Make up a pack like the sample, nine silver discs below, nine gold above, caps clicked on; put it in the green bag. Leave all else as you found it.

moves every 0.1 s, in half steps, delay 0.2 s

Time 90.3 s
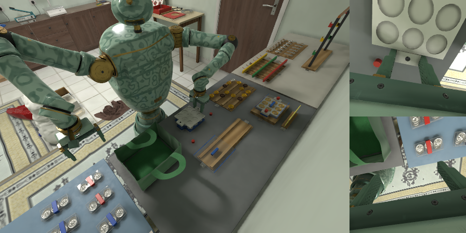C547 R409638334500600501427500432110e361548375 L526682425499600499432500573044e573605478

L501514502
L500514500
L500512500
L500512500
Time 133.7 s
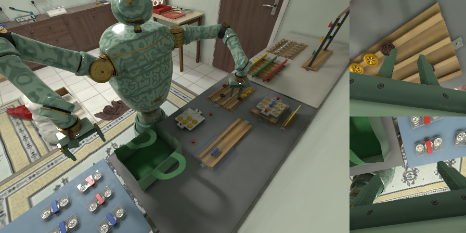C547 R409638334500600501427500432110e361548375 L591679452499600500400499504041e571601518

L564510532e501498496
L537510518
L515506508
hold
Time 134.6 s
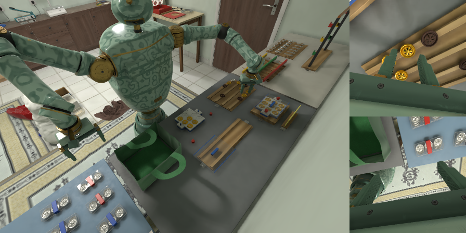C547 R409638334500600501427500432110e361547375 L609682461499600500400499503041e571602518

L498526501
L498518501
hold
L500504500
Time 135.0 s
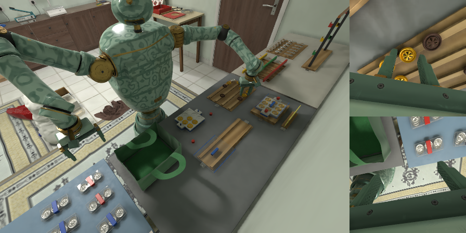C547 R409638334500600501427500432110e361547375 L609686461499600500400499503041e571604517

hold
L500502500500500500489
hold
hold
hold
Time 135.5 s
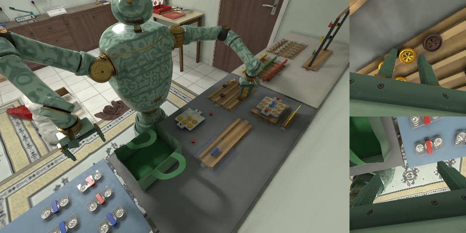C547 R409638334500600501427500432110e361547375 L609687461499600500400499504036e571604516

hold
L500502500500500500496
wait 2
L491478497
L476460491
L447462477500504500500
L417478463500508500500
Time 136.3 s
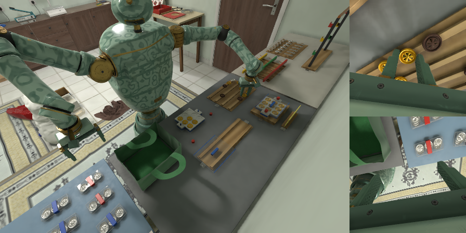C547 R409638334500600501427500432110e361547375 L608684460500600500400500503033e571603518

L402492455500512500500
L399500452499514503500e505490488
L400504453499516503500
L400502453501518502500
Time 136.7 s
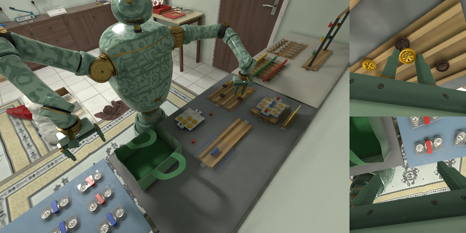C547 R409638334500600501427500432110e361548375 L591679452500600500400500510033e571601518

L398502454501520502500
L400502453500520500500
L400504453500520500500
L402502453498520501500
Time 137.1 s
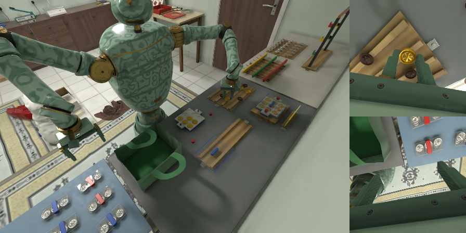C547 R409638334500600500427500432110e361548375 L570679443500600500403500523033e573601510

L402502453499520503500
L402502453499518503500
L400502453500516500500
L400502455500514500500
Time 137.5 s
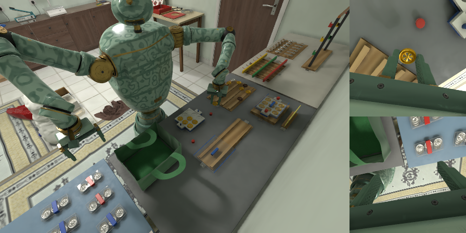C547 R409638334500600500427500432110e361548375 L549679433499600500407499537033e575603495

L405502456500512500500e486496402
L410504459
L431508467498504501500
L454510479
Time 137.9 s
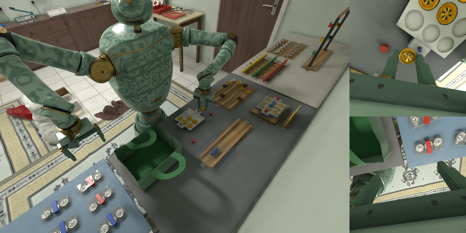C547 R409638334500600500427500432110e361548375 L528679423500600500411500545033e572603474

L478508490
hold
L500504500
hold
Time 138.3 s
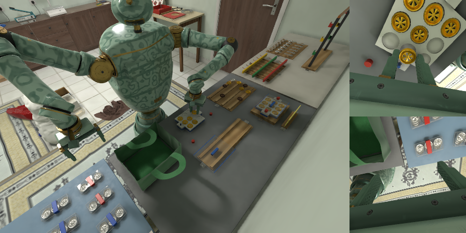C547 R409638334500600501427500432110e361548375 L520681419500600500411500546033e570604468

hold
hold
hold
L501502502
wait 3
L501514502
L501524502
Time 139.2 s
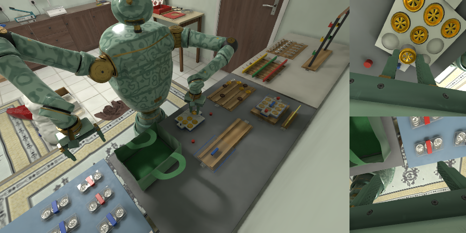C547 R409638334500600501427500432110e361548375 L520681419500600500411500546033e570604468

L500524500
L500518500
L498512501
L498508501
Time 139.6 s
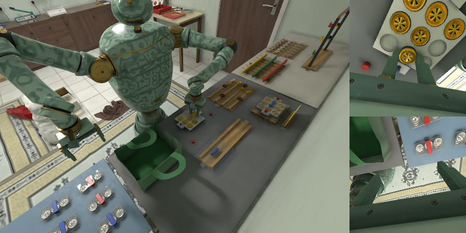C547 R409638334500600501427500432110e361548375 L520685419500600500411500546033e569607468

L500504500
hold
hold
L500502500500500500510
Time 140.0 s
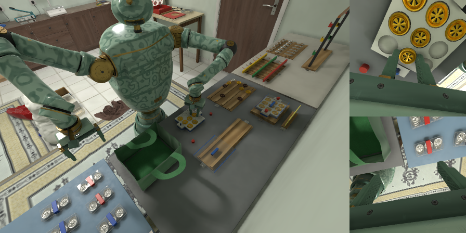C547 R409638334500600501427500432110e361548375 L520686419500600500411500546033e569608468

L500502500500500500504
hold
hold
L504490507
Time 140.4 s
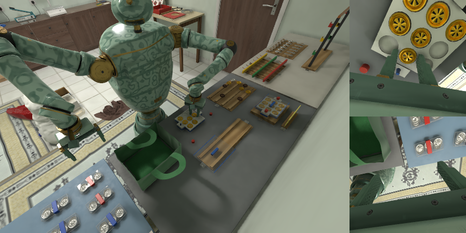C547 R409638334500600501427500432110e361548375 L520686419500600500411500546037e569608468

L514468519
L533462540500498500500
L557476564500494500500
L573492582501490502504
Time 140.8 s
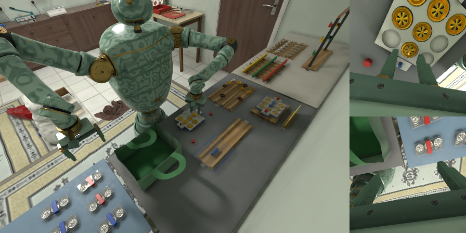C547 R409638334500600501427500432110e361548375 L522682422500600500411500546037e570605470

L578500589501486502500
L578502589502484499500
L577502587502484499500
L577502587502482499500
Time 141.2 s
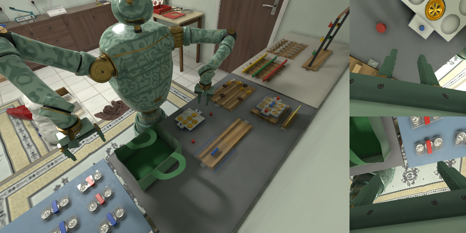C547 R409638334500600501427500432110e361548375 L540679441499600499407499537041e574602501

L580504588502480499500
L580504588502480499500
L579504587502480499500
L577502587499480498500
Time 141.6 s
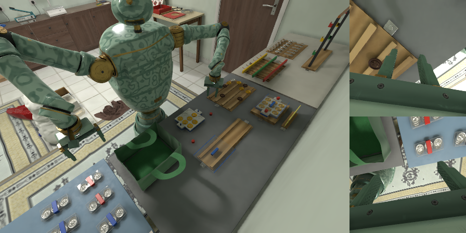C547 R409638334500600501427500432110e361548375 L554679457499600500404499526041e570601521

L578502589499482498500
L580504588502482499500
L581504586502484499500
L578504585502488499500
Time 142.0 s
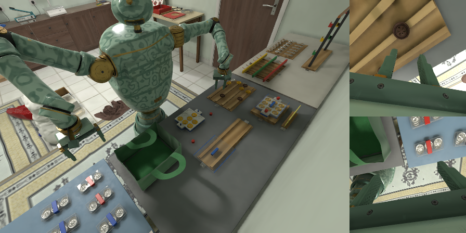C547 R408638334500600501427500432110e361548375 L573679478499600499401499511041e557600545

L577502585502490499500
Re501498502 L565506574e477506522
L550512554
L530512528
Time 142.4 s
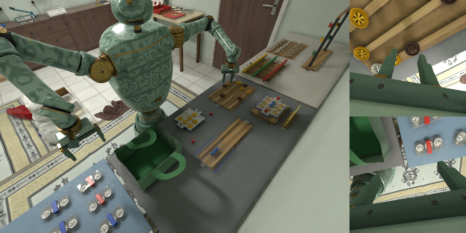C547 R409638334500600501427500432110e361548375 L589680495499600500400499504041e551600551

L512508513
hold
hold
hold
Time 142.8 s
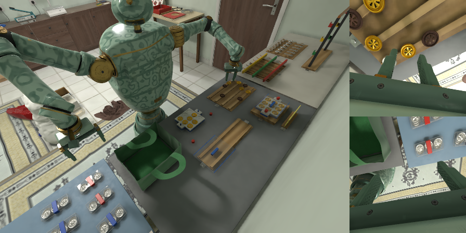C547 R409638334500600501427500432110e361548375 L593681499499600500400499504041e550601552

hold
L497514499
L496526499
L498530501
L500522500
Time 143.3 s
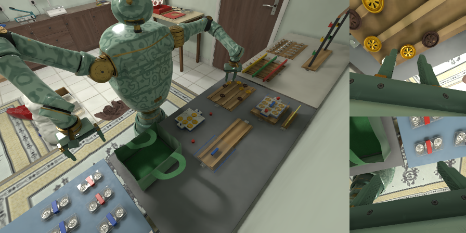C547 R408638334500600501427500432110e361548375 L592683499499600500400499504041e551601551

L500514500
hold
hold
hold
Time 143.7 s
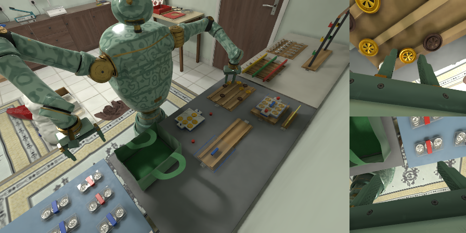C547 R409638334500600501427500432110e361548375 L592686499499600501400499504041e552601550

L500502500498500501489
hold
hold
L498502501
L498502501500500500496
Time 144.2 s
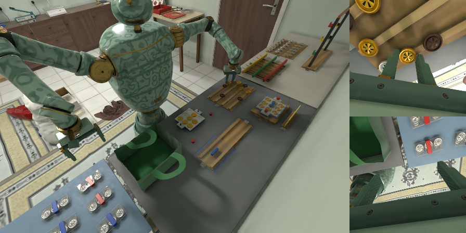C547 R409638334500600501427500432110e361548375 L592686499499600500400499504033e552601550

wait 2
L493480492
L485460479
L465464454
L447480429502500499500
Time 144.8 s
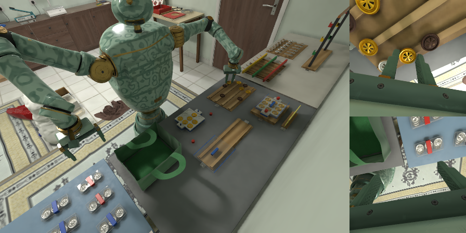C547 R409638334500600500427500432110e361548375 L591682497499600499400499504033e551600551

L436494415
L436498413
L434502414
L436502415498500501500
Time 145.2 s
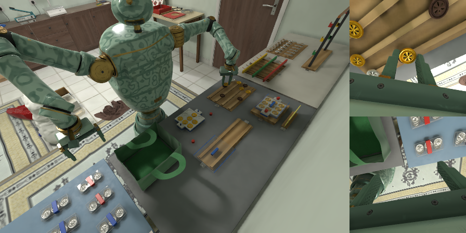C547 R409638334500600501427500432110e361548375 L579679480500600501400500504033e557600545

L436502413
L436502415e545496423
L434502414
L436500415
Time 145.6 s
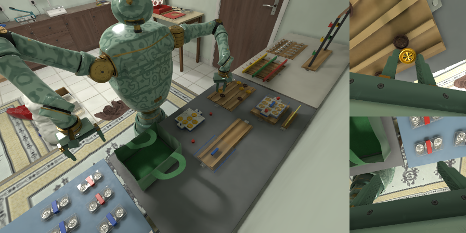C547 R409638334500600500427500432110e361548375 L565680462499600500400499504033e566601531

L436502415
L436502415
L436502413
L436500413
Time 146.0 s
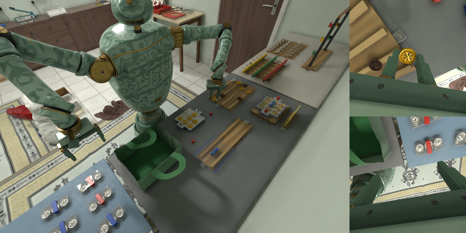C547 R409638334500600500427500432110e361548375 L551680444499600501400499504033e573601509

L436500413
L436502415
L439502416
L442504422
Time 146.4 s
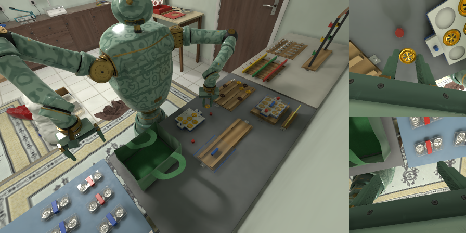C547 R409638334500600500427500432110e361548375 L537679426499600501400499504033e574601484

L454508439
L469512461
L486508481
L496504495
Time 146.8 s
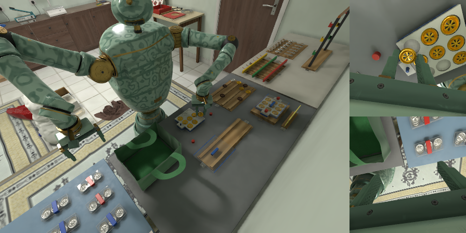C547 R408638334500600501427500432110e361548375 L527681412499600501400499504033e570603468

hold
hold
L501514502
L501526502
L500526500
